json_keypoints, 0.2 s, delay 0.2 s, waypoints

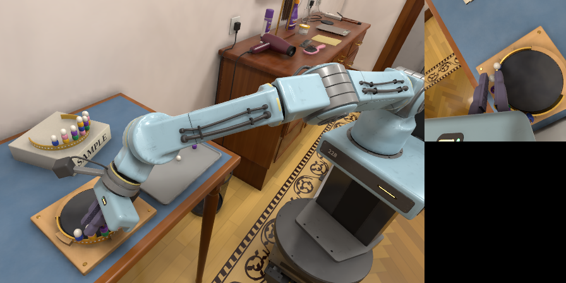R 891 -88 854, 65 -1 -76, -2 -100 -1, 12. Camera 905 257 1289, -49 -62 -61, -83 55 10
{"arm": {"points": [812.7, -87.2, 944.8, 891.2, -71.9, 853.9, 890.6, -103.8, 853.6]}}

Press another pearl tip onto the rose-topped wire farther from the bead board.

{"arm": {"points": [813.5, -87.3, 941.1, 890.4, -74.4, 848.9, 890.1, -101.5, 848.9]}}
